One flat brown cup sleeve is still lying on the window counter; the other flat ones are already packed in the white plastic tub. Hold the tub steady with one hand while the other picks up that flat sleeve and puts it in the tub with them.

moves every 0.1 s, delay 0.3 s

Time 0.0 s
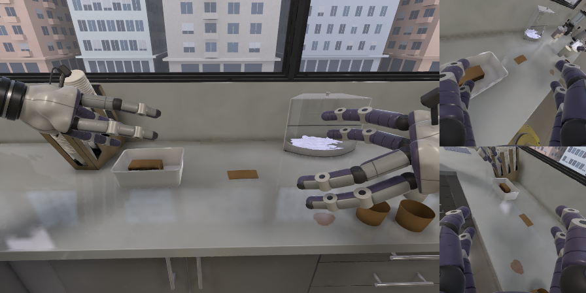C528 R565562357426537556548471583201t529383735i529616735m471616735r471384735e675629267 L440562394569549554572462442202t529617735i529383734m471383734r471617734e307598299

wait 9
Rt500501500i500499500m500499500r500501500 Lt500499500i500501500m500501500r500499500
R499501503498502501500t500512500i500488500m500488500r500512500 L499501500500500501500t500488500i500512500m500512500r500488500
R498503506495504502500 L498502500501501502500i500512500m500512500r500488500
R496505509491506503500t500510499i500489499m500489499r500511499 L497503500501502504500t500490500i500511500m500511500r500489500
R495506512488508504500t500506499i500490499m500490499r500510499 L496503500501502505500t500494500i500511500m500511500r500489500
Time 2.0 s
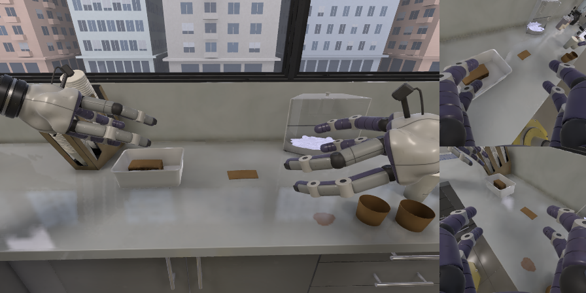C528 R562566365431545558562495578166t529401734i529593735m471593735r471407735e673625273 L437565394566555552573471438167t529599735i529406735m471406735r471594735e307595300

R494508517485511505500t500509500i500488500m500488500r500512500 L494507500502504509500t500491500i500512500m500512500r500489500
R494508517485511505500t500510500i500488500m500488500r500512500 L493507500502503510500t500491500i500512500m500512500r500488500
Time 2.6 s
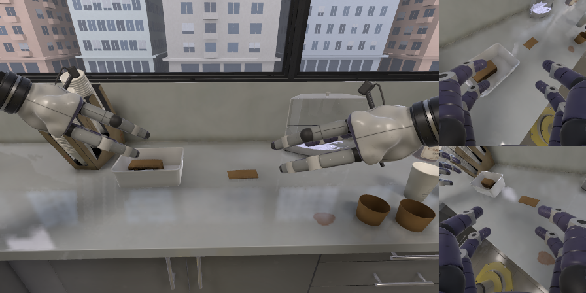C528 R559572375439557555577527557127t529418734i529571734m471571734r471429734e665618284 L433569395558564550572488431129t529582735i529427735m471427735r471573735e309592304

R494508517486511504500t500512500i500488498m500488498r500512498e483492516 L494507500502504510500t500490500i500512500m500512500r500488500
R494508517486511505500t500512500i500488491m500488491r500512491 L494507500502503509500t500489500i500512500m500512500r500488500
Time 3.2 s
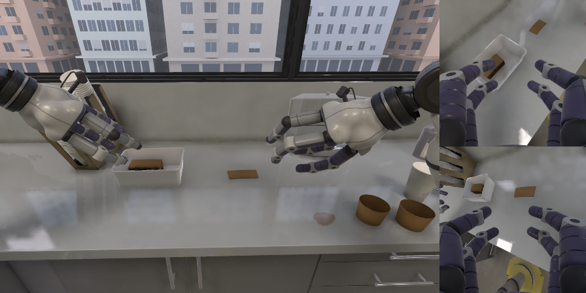C528 R555577386444568547583550526083t529439734i529548731m471548731r471452731e655612295 L428574395548573549566506425089t529564735i529449735m471449735r471551735e311590307

R494509518486511504500t500506493i500498497m500498497r500502497 L494507500502503510500t500487500
R494509517486511504500t500501505i500495498m500495498r500505498e490488509 L494507500502503509500t500498499i500506499m500506499r500494499
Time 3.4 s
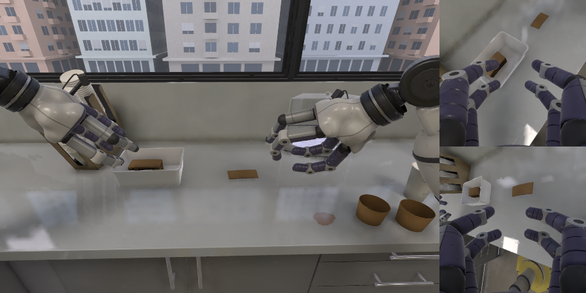C528 R554580389445571544582555513069t529447734i529541721m471541721r471459721e652610297 L427576395545575549563512423073t529555735i529456735m471456735r471544735e312589309

R494508517487511505500t500501498i500501500m500501500r500499500e497483507 L494507501502503509500t500496500i500501500m500501500r500499500
R495508517487511505500t500502496i500499499m500499499r500501499e495485507 L494507500502504509500
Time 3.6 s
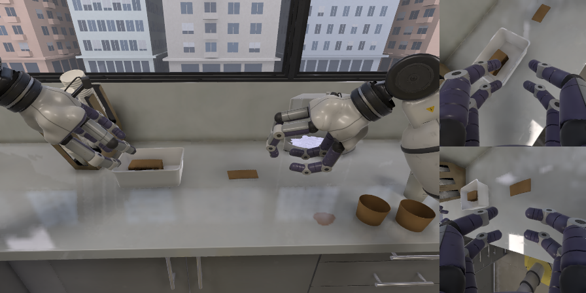C528 R553581393446574539581559500059t529456727i529540718m471540718r471460718e649607300 L425578395541577549560518422063t529548735i529459735m471459735r471541735e312589310

R496509517486511505500t500503495i500497499m500497499r500503499e488490509 L494507500502504509500t500496500i500498500m500498500
R495509518486511505500t500501494i500502500m500502500r500499500 L493508500502504509500
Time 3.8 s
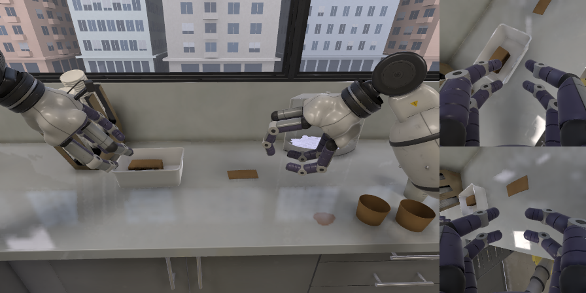C528 R551584396446577534578561487056t529457727i529539717m471539717r471461717e646605303 L424579395537579549557523421054t529541735i529462735m471462735r471539735e313588311

R494509518486511505500t500500496 L494509500502503510500
R494509518487511504500t500500496 L494507500502503510500
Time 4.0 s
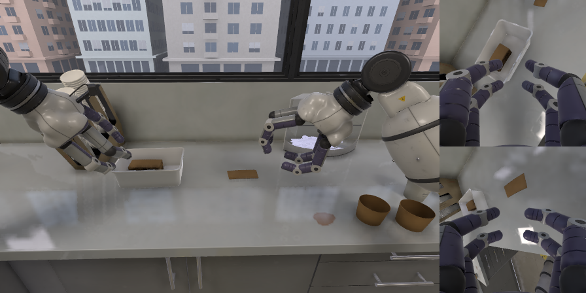C528 R550586400446579530575561474054t529459724i529539717m471539717r471461717e645601305 L422581395533581549553528420052t529540735i529463735m471463735r471538735e314588312

R495510517487511504500 L495507499502504509500
R495509518486511504500t500500499 L494507500502504509500
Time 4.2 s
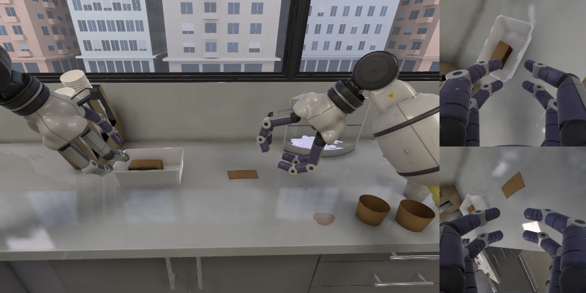C528 R549588403445580525570560461051t529460722i529537716m471537716r471463716e641599307 L421583395529582549548532418052t529539735i529462734m471462734r471538735e314588312

R494508518487511505500 L494508500502503509500e499492500
R494509518487511505500 L494507500502503509500e496487497
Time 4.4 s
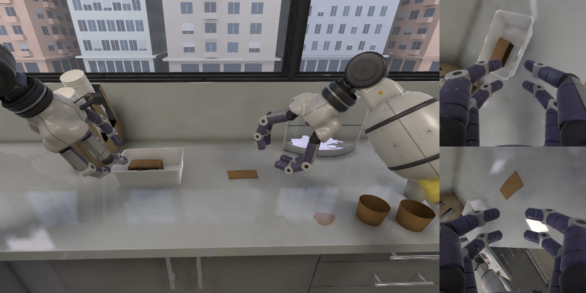C528 R548590407444580520564558450054t529460719i529540717m471540717r471461717e637597309 L419584395524583550544537418052t529539735i529461734m471461734r471538735e315587314

R495510517487511504500 L494507499502504509500e498489498
R495509517487511504500 L493507500502504509500
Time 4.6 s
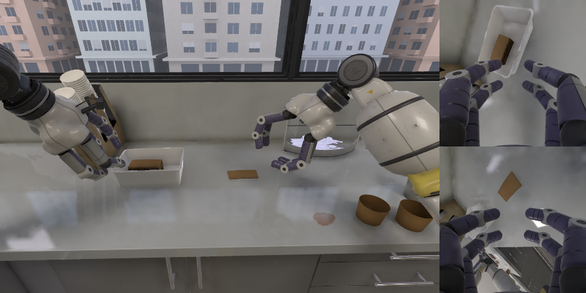C528 R547592411443580515558553438054t529460718i529540717m471540717r471461717e633595311 L418586395520584551538541417052t529539735i529461734m471461734r471538735e315587314

R495509518487511504500 L493508500502504509500
R495510518487511504500 L494508499502504509500
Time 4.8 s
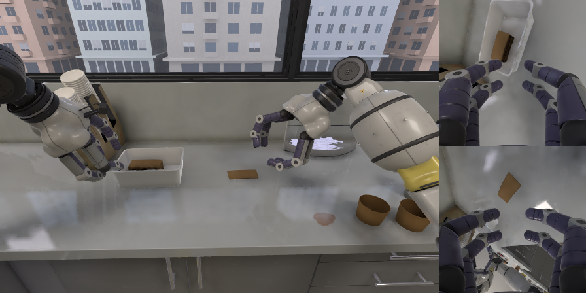C528 R545594414440580511551548428055t529460718i529540717m471540717r471461717e629593313 L416588395515584552533545417052t529539735i529461734m471461734r471538735e314584314

R495509518487512504500 L494507500502503509500
R495510517487512503500 L494507500502503508500
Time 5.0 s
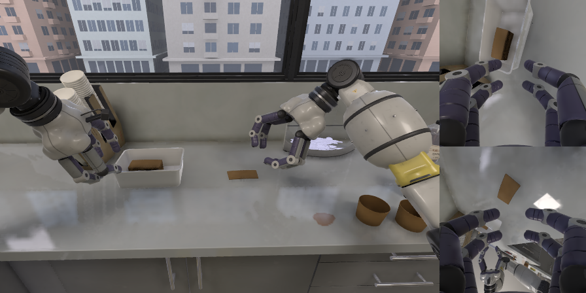C528 R544596418438578506544541420055t529460718i529540717m471540717r471461717e624590315 L415590395511584553527548417052t529539735i529461734m471461734r471538735e314584314

R495510518487512504500 L495507500502503507500
R495509518487511504500 L495506500502503507500e498494498
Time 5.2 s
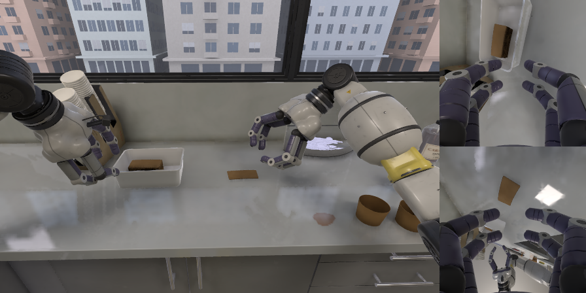C528 R543598421436576502536532412055t529460718i529540717m471540717r471461717e620587317 L413591395507584554521551417052t529539735i529461734m471461734r471538735e314584314

R495509517488511503500 L496505500501502506500e496492497
R496508516490510502500 L497503499501502505500e498492498
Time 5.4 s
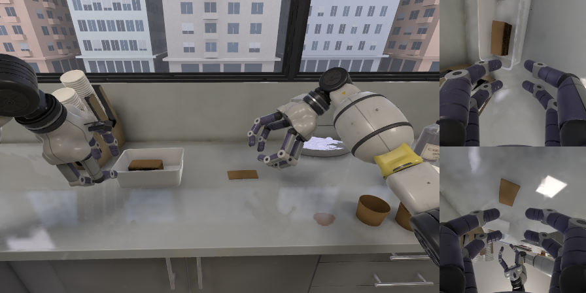C528 R542599424434575500530526408055t529460718i529540717m471540717r471461717e615583318 L412592395504584555517553417052t529539735i529461734m471461734r471538735e315584314

R497505513493508501500 L497503499500502503500
R499503509496505500500 L498502500500501502500
